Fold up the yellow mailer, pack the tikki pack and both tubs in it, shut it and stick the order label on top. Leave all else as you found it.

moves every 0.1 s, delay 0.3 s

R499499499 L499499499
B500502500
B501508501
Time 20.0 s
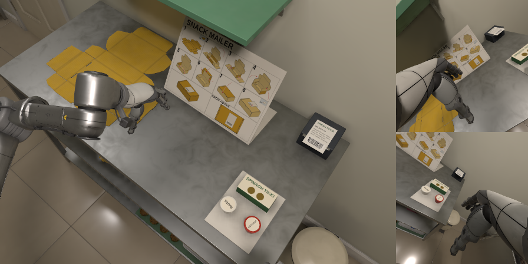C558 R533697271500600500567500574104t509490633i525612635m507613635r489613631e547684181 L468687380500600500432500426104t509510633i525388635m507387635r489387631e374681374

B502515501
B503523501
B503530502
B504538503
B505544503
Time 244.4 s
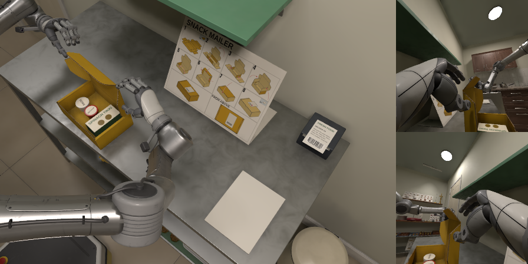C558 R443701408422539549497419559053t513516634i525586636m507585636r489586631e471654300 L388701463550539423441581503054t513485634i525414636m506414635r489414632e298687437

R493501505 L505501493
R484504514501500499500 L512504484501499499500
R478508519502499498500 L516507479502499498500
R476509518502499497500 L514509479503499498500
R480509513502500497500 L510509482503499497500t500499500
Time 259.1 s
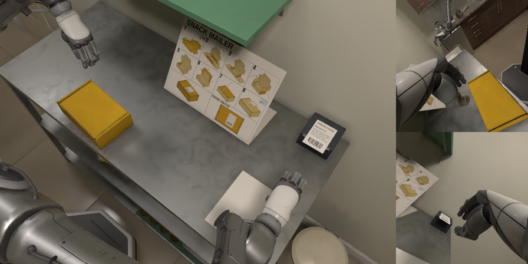C558 R564712339543571556543429556027t515529634i525572635m506572635r489572631e501625252 L409690438496600496428500569032t515474634i525425635m507425635r489425632e319680453

R532490545496500503500e514508533
R531488544496500502500
R530488542496501502500
R527489538497501502500
R521491531498500501500
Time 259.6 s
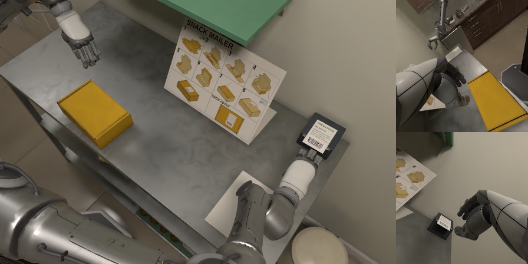C558 R577709357539575553546434559027t515529634i525572635m506572635r489572631e506630263 L410690438496600496428500569032t515474634i525425635m507425635r489425632e319680453

R511494517
R503497504499501500500
hold
R498498499
hold
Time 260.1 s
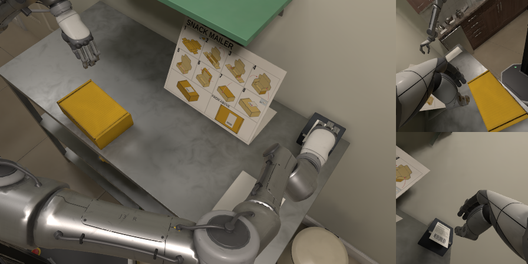C558 R590706374537579550548438563027t515529634i525572635m506572635r489572631e510634278 L410690439496600496428500569032t515474634i525425635m507425635r489425632e319680453

hold
R498503500 L499503500
R498509500e500513503 L499509500e502509499
R498515499e500521503 L498516500e502517499
R499522499e500526503 L498522500e501522499
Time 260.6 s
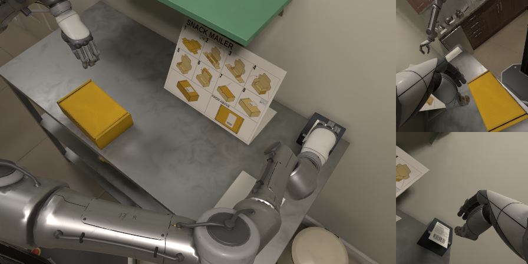C558 R590706374537579549548439563027t515529634i525572635m506572635r489572631e510633279 L409690438496600496428500569032t515474634i525425635m507425635r489425632e319680453

R499524500e500527504 L499525500e500523499
R498521500e500525504 L499523500e501522500
R498520500e500524503 L498521500e501521500
R498518500e500524503 L498520500e501520500
R498517500e500522503 L498518499e502519501
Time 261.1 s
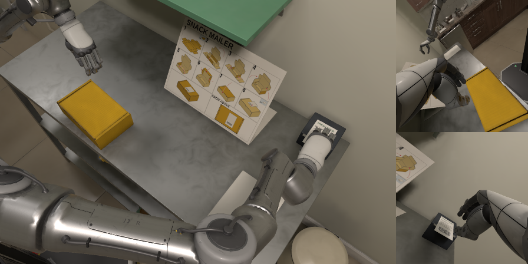C558 R590714374537579549548439563027t515529634i525572635m506572635r489572631e510643279 L409698438496600496428500569032t515474634i525425635m507425635r489425632e319689452

R499518499e501522503 L498518499e502520501
R499520500e500524503 L499520500e502522500
R499519500e500523503 L499520500e502521500
R498519500e500522503 L499520500e502520500
R498516500e500520502 L498517500e502519501
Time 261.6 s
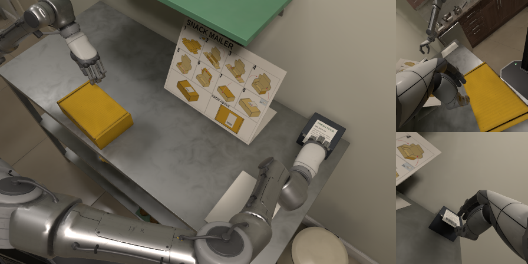C558 R590726374537579549548439563027t515529634i525572635m506572635r489572631e510654279 L409710438496600496428500569032t515474634i525425635m507425635r489425632e318700452

R498510500e501516502 L498512500e503516502
R499503500e501508502 Le503508502
hold
R498498499
hold
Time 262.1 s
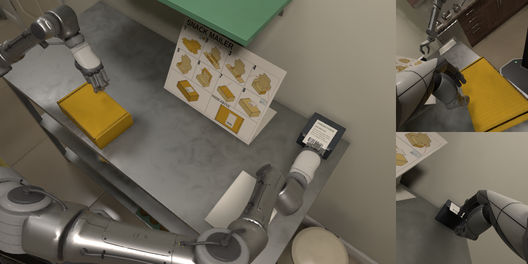C558 R590737374537579549548439562027t515529634i525572635m506572635r489572631e510664279 L409721438496600496428500569032t515474634i525425635m507425635r489425632e319711453

hold
R500500502508500493500
R501501503517500487500
R501502503521500484500 L499500499
R502501505520500485500e494546516
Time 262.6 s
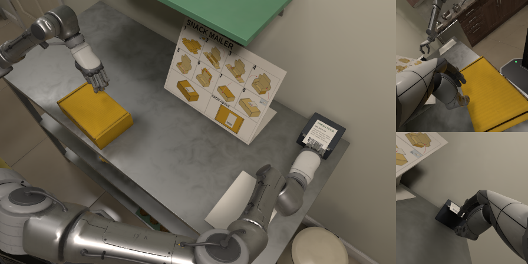C558 R590737374537579549548439562027t515529634i525572635m506572635r489572631e510664279 L409721438496600497428500569032t515474634i525425635m507425635r489425632e319711453

R507503515515499489500
R513503523508500493500
R513502521504500497500
R508499514t500501500i500499500m500498500r500499500
R503498506t501504500i500496500m500495500r500495500
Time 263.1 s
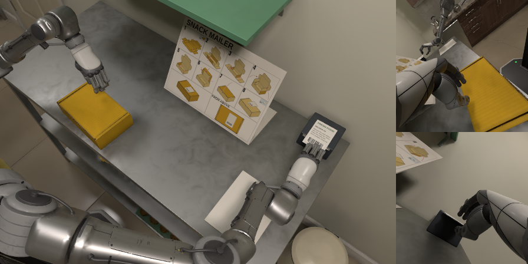C558 R594737378552550569530414540027t515529634i525572635m506572635r489572631e507686283 L409721438496600497428500569032t515474634i525425635m507425635r489425632e319711453

Ri500496500
Rt501504500i500495500m500495500r500495500
Rt500503500i500495500m500495500r500495500
Rt500503500i500495500m500495500r500495500
Rt500503500i500495500m500495500r500495500
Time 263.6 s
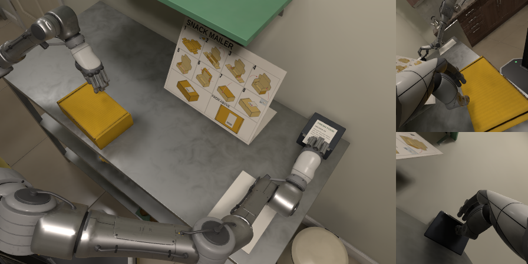C558 R599738385553547571528412537020t516532634i525569635m506568635r489568631e507692293 L409721438496600497428500569032t515474634i525425635m507425635r489425632e319711453

Rt501503500i500495500m500495500r500495500
Rt501503500i500495500m500495500r500495500
Rt501503501i500495500m500499500r500495500
Rt501503501i500495500
Rt501504500i500500499r500498500
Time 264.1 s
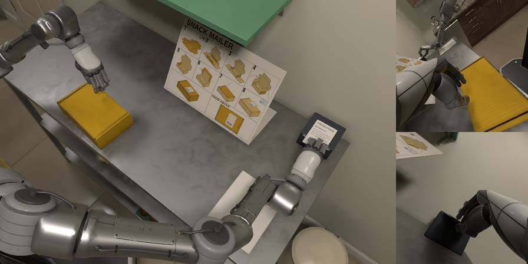C558 R599738385553547571528412537009t516537634i525562635m506561635r489561631e507692293 L409721438496600496428500569032t515474634i525425635m507425635r489425632e319711453

Rt501506499
Rt500505498i499495498m500498499r500496500
Rt501507497i498491498m500496498r500498499
Rt501511496i498489497m500495498r500496498
Rt501511496i498491497r500496498
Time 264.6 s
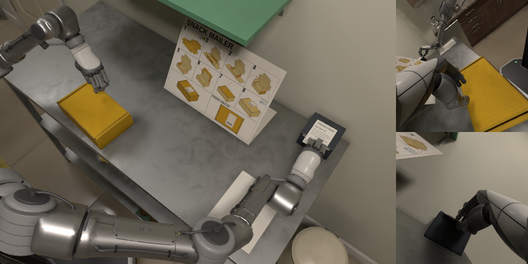C558 R598738385553547571528412537002t517541635i525559635m506560636r489557632e507692293 L409721438496600496428500569032t515474634i525425635m507425635r489425632e319711453

Rt501511497m500497499r500497499 L499499500
R498496500t501511497e500496504 L499495500e501496500
R498489500t500511497e500489504 L499488500e501488500
R498480500t500510497e500482503 L498481500e501481500
R498473499t500510496e500478500 L498475499e502477501
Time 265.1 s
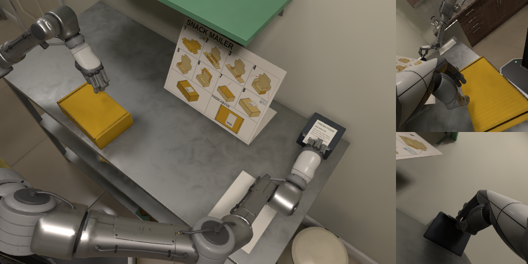C558 R599737385553546571528411537000t517542634i525557636m507558635r489555632e507692293 L409721438496600496428500569032t515474634i525425635m507425635r489425632e319711453

R497471499t500509496e501477500 L498473499e503477502
R497475499t500509497i499494498e500480502 L498476499e503479501
R498478500t500509497e500482504 L499479500e502480500
R499479500t499509497e499482505 L499481500e501480500
R499478500t499509497e499482504 L499480500e501480500
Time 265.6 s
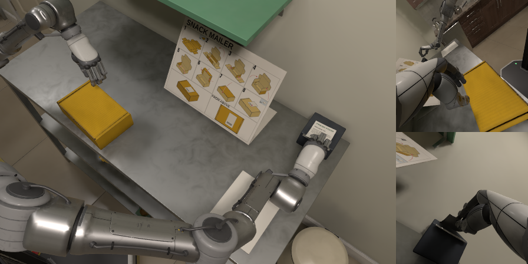C558 R598727385553547571528412537000t517544634i524555635m507557635r489553631e507681292 L409710438496600497428500569032t515474634i525425635m507425635r489425632e319701453

R498478499t499509497e499482504 L498480500e502480500
R498479499t499509497e499483505 L498481499e501481499
R498485500t499509497e498486508 L498486499e500483498
R498492500t499509497e498494508 L498493500e501491498
Rt499509497
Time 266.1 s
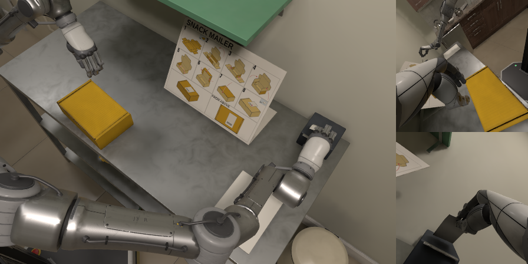C558 R599716385553547571528412537000t517544634i525555635m507557635r489553631e507670292 L410699438496600496428500569032t515474634i525425635m507425635r489425632e319690453

Rt499509497i499495498 L499499500
Rt499509497
Rt499509497
R496498498t498509497
R486498484t498509497
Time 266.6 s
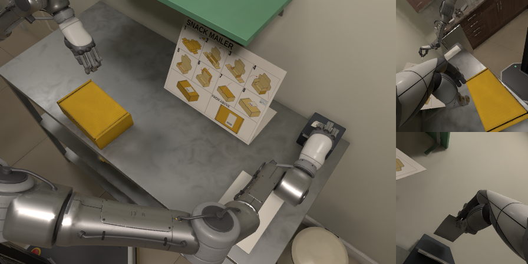C558 R599713385553547571528412537000t517544634i525555635m507557635r489553631e507666293 L409696438496600496428500569032t515474634i525425635m507425635r489425632e319686453

R474498467t498509497
R467497457t498509497e498481451
R466497456500500500500t498509497e496479455
R467498458t498509497e494480460
R467499459t498508497e493481464
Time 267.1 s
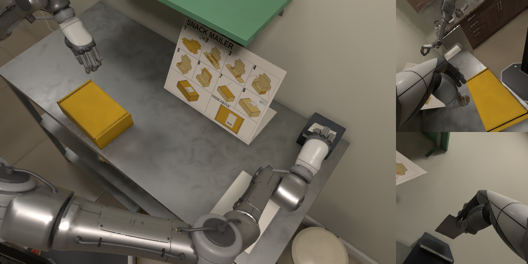C558 R593713378554547570528412537000t517544634i525555635m507557635r489553631e507663283 L410696439496600496428500569032t515474634i525425635m507425635r489425632e319686453

R467499459t498508497e491480466
R467499458t498508497e491481470
R467498457t498509497e491480473
R469498460t498509497e491481477
R479499474t498509497
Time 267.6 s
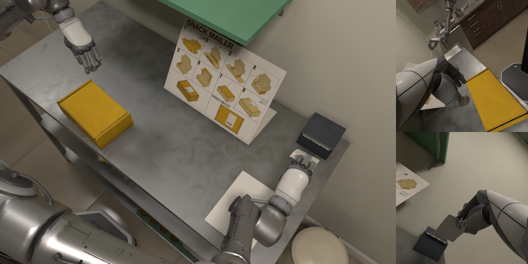C558 R577712358554547570529412537000t517543634i525555635m507557635r489553631e503651260 L409696438496600496428500569032t515474634i525425635m507425635r489425632e319686453

Rt497508497
Rt497508497
Rt497508497
Rt497508497
Rt497508497i499496498
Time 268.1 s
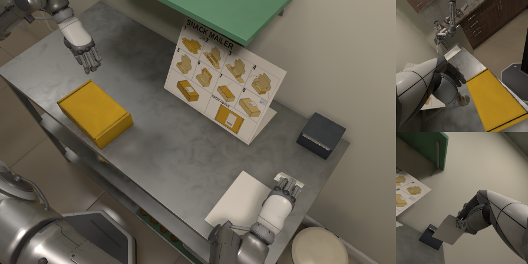C558 R563712339554547570529412537000t517543634i525555635m507557635r489553631e499643250 L409696438496600496428500569032t515474634i525425635m507425635r489425632e319686453

Rt497508497m500497498 B498502500
Rt497508497 B492511500
Rt497508497 B482523500
Rt497508498 B473534500
Rt497508498 B468541500
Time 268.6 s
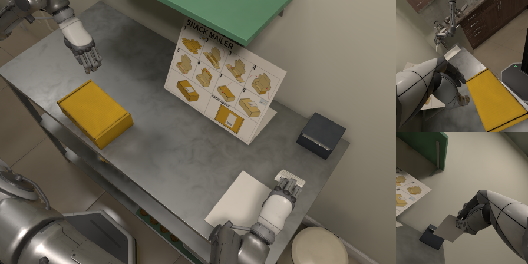C558 R564712340553547570529412537000t517543634i525555635m507557635r489553631e499643250 L409696438496600496428500569032t515474634i525425635m507425635r489425632e319686453

R494495499500501499500t496508498 B466543500
Rt496508497i499495498m499497499 B467540501
Rt496508497i499494498 B473533501
Rt496508497 B482523500
Rt496508497 B492511500
